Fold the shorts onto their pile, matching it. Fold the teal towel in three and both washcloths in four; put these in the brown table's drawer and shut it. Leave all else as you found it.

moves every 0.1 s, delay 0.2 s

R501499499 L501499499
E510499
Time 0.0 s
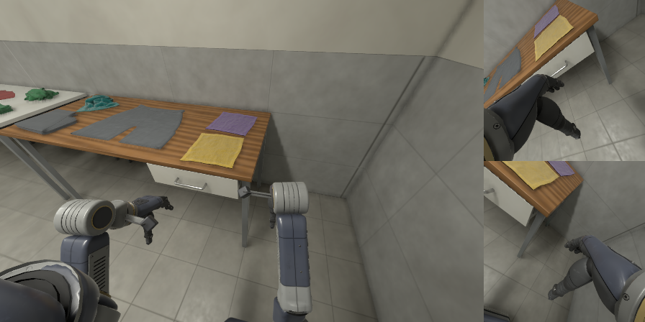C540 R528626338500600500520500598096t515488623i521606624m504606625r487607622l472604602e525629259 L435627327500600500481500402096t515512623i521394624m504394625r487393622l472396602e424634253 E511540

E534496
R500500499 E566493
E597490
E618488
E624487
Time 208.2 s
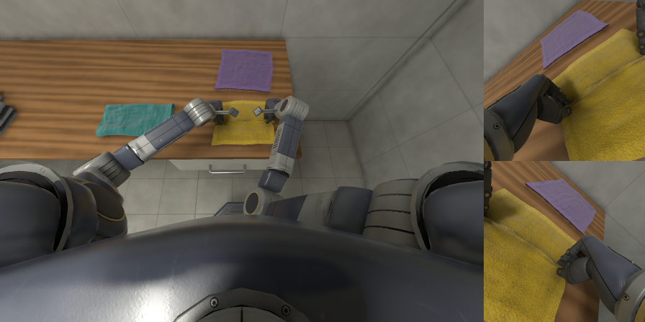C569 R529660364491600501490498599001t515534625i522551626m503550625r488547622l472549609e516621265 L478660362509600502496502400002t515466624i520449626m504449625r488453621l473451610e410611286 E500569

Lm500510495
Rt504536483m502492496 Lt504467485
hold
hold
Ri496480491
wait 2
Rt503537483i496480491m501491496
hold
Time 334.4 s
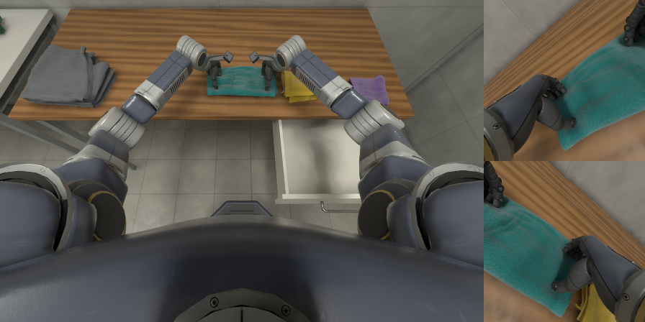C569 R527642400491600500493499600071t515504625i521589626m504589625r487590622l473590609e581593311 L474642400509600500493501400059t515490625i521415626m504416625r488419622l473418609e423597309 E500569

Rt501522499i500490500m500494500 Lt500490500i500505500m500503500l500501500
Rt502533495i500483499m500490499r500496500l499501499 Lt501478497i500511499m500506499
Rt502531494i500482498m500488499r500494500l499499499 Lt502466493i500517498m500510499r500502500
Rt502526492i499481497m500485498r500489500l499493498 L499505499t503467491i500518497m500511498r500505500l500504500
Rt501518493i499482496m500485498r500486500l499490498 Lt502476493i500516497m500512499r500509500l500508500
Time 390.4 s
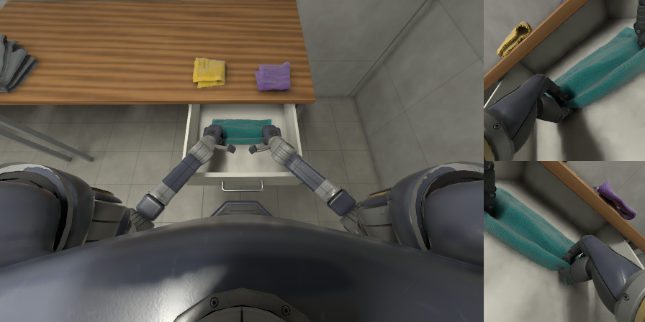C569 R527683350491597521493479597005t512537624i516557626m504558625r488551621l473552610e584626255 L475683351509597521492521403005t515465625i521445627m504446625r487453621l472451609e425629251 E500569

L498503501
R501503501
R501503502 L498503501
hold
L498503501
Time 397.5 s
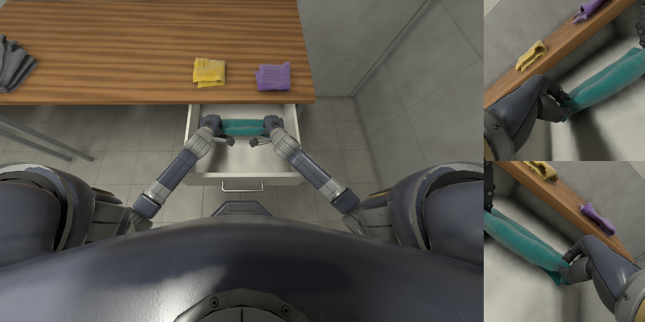C569 R527669354491595528493471595005t512538624i517557626m505558625r488551621l473552610e585625255 L475669356509595528493529405004t516465625i523446627m504445625r488455621l472451609e423628251 E500569

R501485506e502499506 L500486507503500501500
R501484507503500500500e502498507 L500485507503500500500
R500485507503500500500e501499506 L500485506502500500500
R500485506503500500500 L499484506502500500500
R500484506 L499485506503500500500m500510495
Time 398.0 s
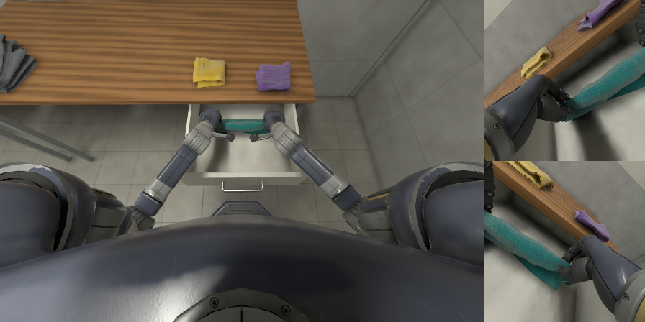C569 R527663358491595532493468594005t512538624i516557626m505558625r488551621l473552610e585625257 L475663359509594532493532406004t516465625i523446627m504445625r488455621l472451609e425629252 E500569

R500486505502501500500 L499486505503500500500
R500488504503501500500 L500487504502500500500
R500490503 L500490503502500500500
R500492502502500500500 L499493502
hold
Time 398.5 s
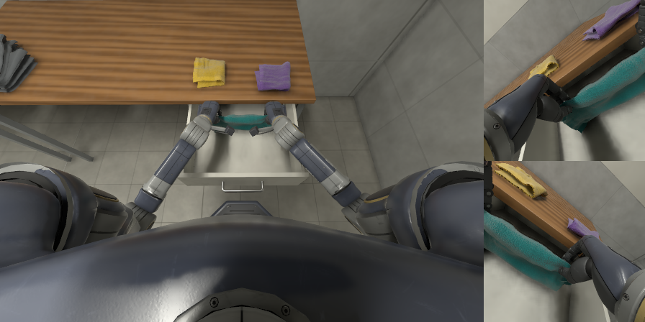C569 R527655362492593536493464593005t512538624i516557626m505558625r488551621l473552610e585624260 L475655363509593535493536407004t516464625i523445627m503446625r488455621l472451609e425629255 E500569

L500498499
hold
hold
hold
hold
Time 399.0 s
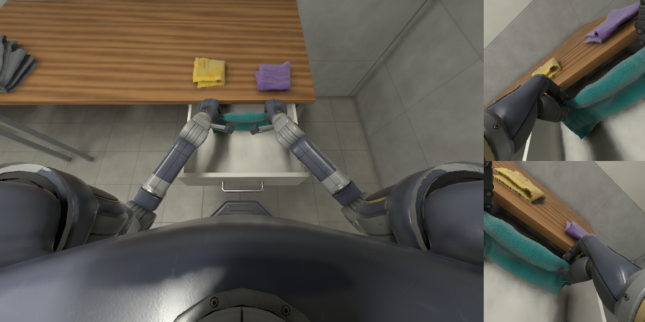C569 R527653363492593537493462592005t512538624i516557626m505558625r488551622l473552610e585624260 L475654363509593536493537407004t516464625i523445627m503446625r488455621l472451609e425629256 E500569

hold
hold
hold
hold
R501500495 L499501496501500500500
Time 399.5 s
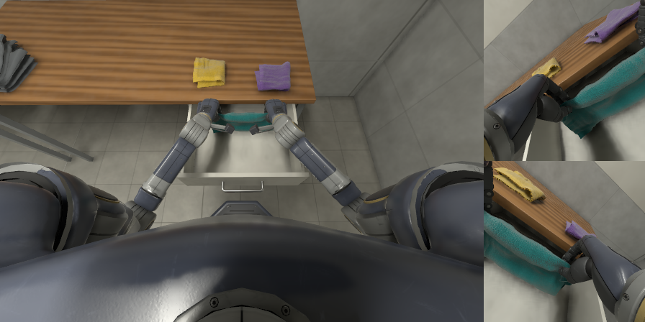C569 R527653362492593537493462592005t512538624i516557626m505558625r488551622l473552610e585624260 L475654363509593536493537407004t516464625i523445627m503446625r488455621l472451609e425629255 E500569

R501501491501500500500 L499502491
R501502488502500500500 L500502487502500500500
R500504486502500500500 L500504486
R500506485502500500500 L499506486502500500500
R500507486 L499507486
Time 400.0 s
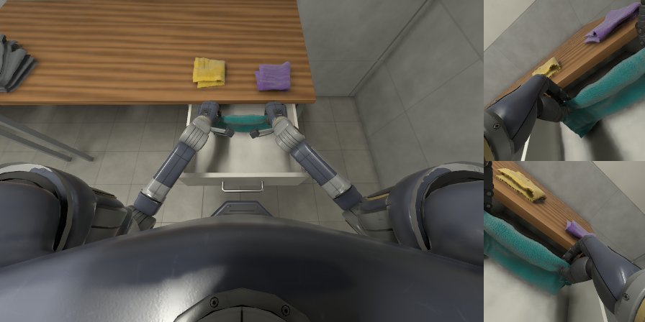C569 R527654359492592538493461592005t512538624i516557626m505558625r488551622l473552610e585625256 L475654360509592538493539408004t516464625i523445627m503445625r488455621l472451609e425629251 E500569

R501508487 L500508486
R501509488 L500510487e488495496
R500510489 L500511488e485494500
R500511489 L500512489e485493503
R500512490 L499512491e487493504
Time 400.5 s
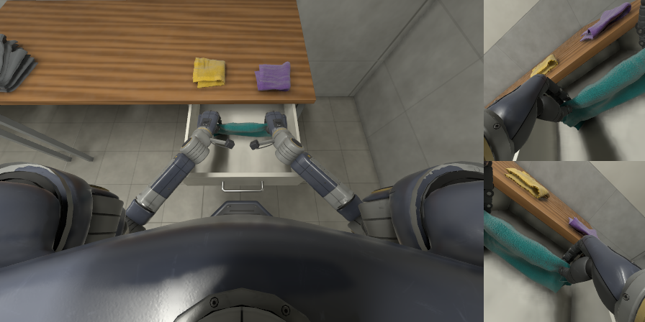C569 R527659352492591540493460591005t512538624i516557626m505558625r488551622l473552610e588624250 L475659353509591540493540409004t516464625i523445627m503445625r488455621l472451609e419626247 E500569

R500512491e507496500 L499512491e491495503
R501513492499500500500e510495506 L500512492499500500500e492496504
R501513493498500500500e506497504 L500513493498500500500e492496507
R500513494497500500500 L500514493497500501500e495497505
R500514494 L499514494e499499501
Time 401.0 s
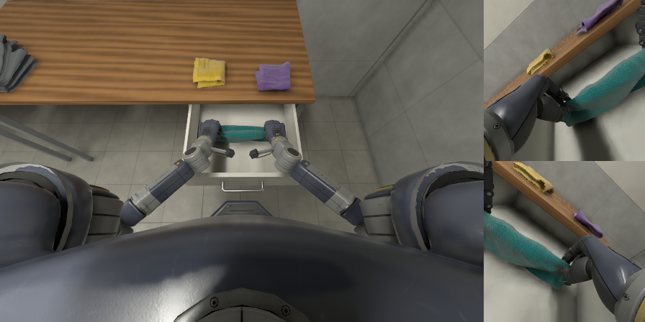C569 R527666348492592539493460592005t512538624i516557626m505558625r488551622l473552610e591622249 L475666349509592539493540409004t516464625i523445627m503445625r488455620l472451609e412623249 E500569

R500514494498500500500 L499514495498500500500
R501514495497500500500 L500513495497500500500
R500514496497500500500 L500514495497500500500
R500513496497500500500 L500514496497500500500
R500512497497500500500 L499512497497500500500
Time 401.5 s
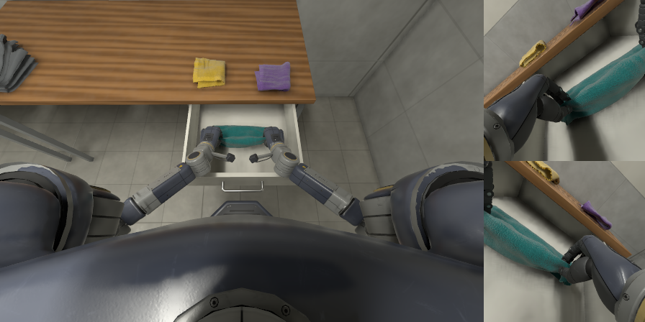C569 R527674345491594534493465593005t512538624i516557626m505558625r488551622l473552610e591622249 L475674346509593534493535407004t516464625i523445627m503446625r488455620l472451609e411623250 E500569

R500511498497500500500 L499510498497500500500
R500509498 L499509498
R501506499499501500500 L500507499498500500500
R501503499
R501501499499500500500 L499503499
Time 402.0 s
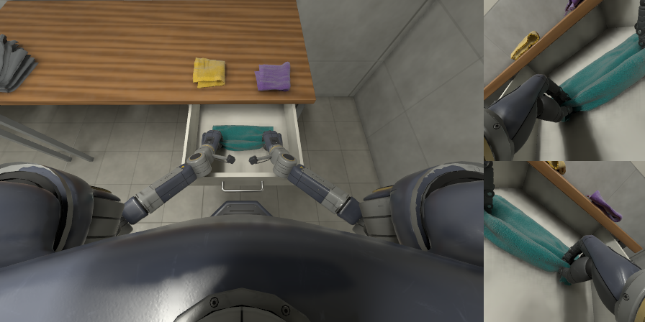C569 R527681343491595530493470595005t512538624i516557626m505558625r488551621l473552610e590623250 L475680344509595530493531405004t516464625i523445627m503446625r488456620l472451609e412623251 E500569

hold
R501500500
hold
hold
R501500501499500500500 L499502500498499500500t503465484m501508496l500499500
R501500501497500500500t505518493i504489496m500500499r499506501l498508502 L499502501497500500500t501479492i497510496m501499499r499490502l497491502
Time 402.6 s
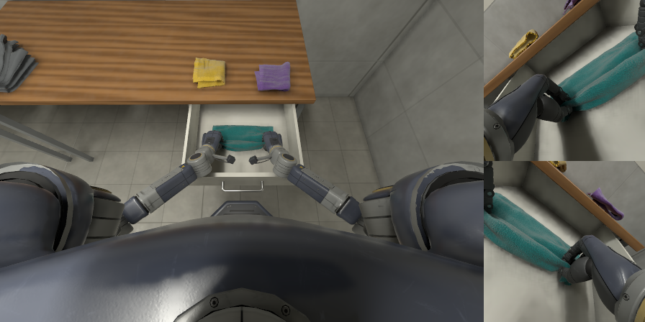C569 R527681343491595528493471595005t512538624i517557626m505558625r488551621l473552610e589623250 L475681344509595529492530405004t516464625i523446627m503446625r488456620l472451609e412623251 E500569

R500501502497500500500t503491500i504512500m499516501r499523502l497519503 L499502502497500501500t499506499i499486501m501484501r497472504l498480503
R500500502497500500500t502472501i503523500m499523501r499534500l499532500 L499502502496500501500t499527500i500471499m501472501r499461502l499466501
R500500502497500500500t501467500i501528499m500521500r500529499l502526498 L499502502496500500500t499532499i499470498m501475500r501467499l502471499
R500499502497500500500i501523499m500520499r501518498l502518497 L500501502497500500500t499531498i498475496l502481497
R499499501497500500500t500490499i500510499m500510499l502509498 L500500502497500500500t500512499i499489498m500491499r501492498l502491498
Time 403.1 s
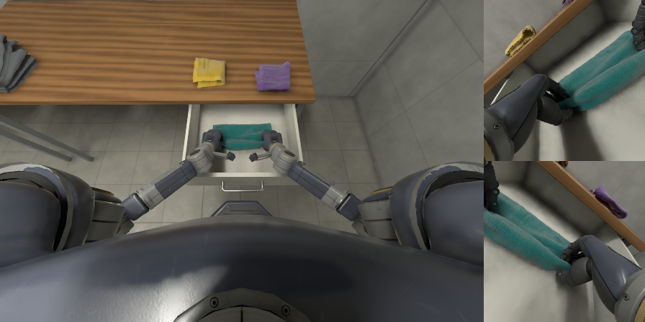C569 R527682344491597524493476597035t515523625i521572626m504575626r487576623l470576612e590623252 L475682345509597523493524403035t515477625i522428627m504426626r486425624l470425612e412623253 E500569

R499499502497500500500m500504500r500502500 L500499502497500500500t500501500i500497500r500498500
R500500502497500500500i500499500 L500499502497500500500t501496501i501501501
R500500502497500500500 L500500502497500500500t500496501i500505501m500503500r500507500l500506500
R500500502497500500500 L500500502497500500500t500492500i500508500m500505500r500508500l500508500
R500500502497500500500 L501499502497500500500t500488500i500509500m500506500
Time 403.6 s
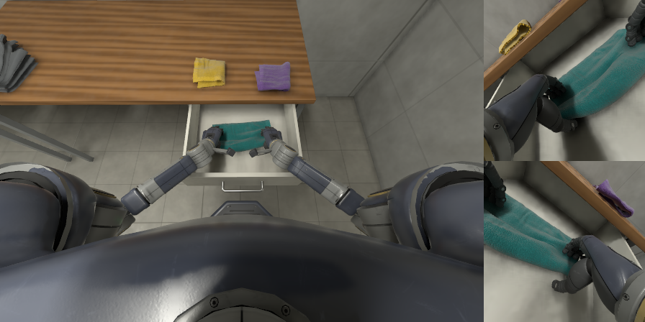C569 R527682345491598518493482598066t515506624i521587625m504587625r488587622l473589609e590623256 L475682346509598517493518402067t515494624i521412625m504413625r487413622l472411609e413623256 E500569

R500500502497500500500 L500499502497500500500t500492500m500504500r500504500l500504500
R500500503496500500500 L500500503497500500500t500495500i500505500m500505500r500506500l500505500
R500500503496500500500 L500500503497500500500i500504500m500505500r500507500l500507500
R500501503497500500500 L500500503497500500500m500505500r500507500l500506500
R500501503497500500500 L500500503497500500500i500502500m500504500r500505500l500505500
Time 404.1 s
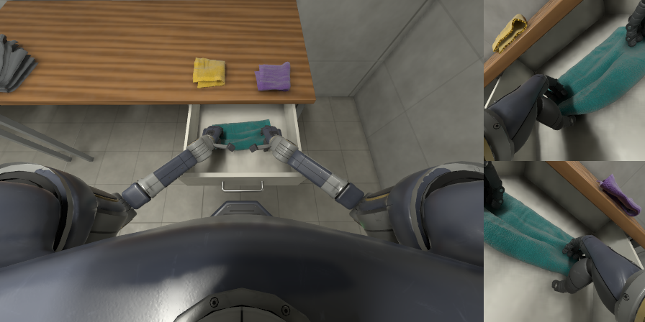C569 R527682347491599511493489599065t515507624i521586625m504587625r487587622l473589609e590622260 L475682347509599511493512401048t515484625i521423625m504421625r487423622l473422609e413623260 E500569

R500501503497500500500 L500501503497500500500i500502500m500503500r500504500l500504500
R500501504497500500500 L500501503497500500500m500503500r500503500
R500501504496500500500i500501500 L500500504497500500500r500503500l500502500
R501502504496500500500 L500501504496500500500i500501500m500502500l500502500
R501502504497500500500 L500501504497500500500i500501500r500502500l500502500
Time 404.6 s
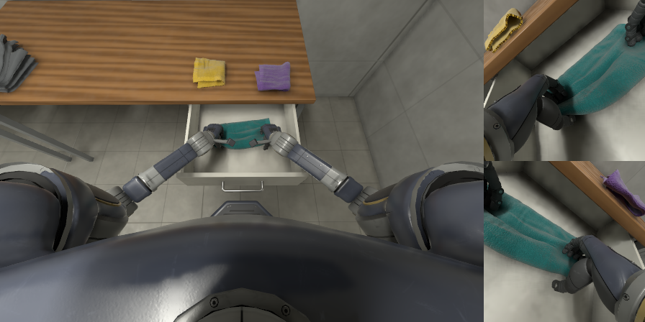C569 R527682349491599505493494600065t515507624i521586625m504586625r488587622l473589609e589622264 L475683349509599505493506400042t515484625i521426625m504427625r487431621l473429609e413622265 E500569

Lt500499500i500501500m500501500l500502500
Ri500502500 L500500500499500500500i500501500
R500502499499500500500 Ll500501500
Rm499501500r500501500 Lm500501500r500501500l500501500
hold
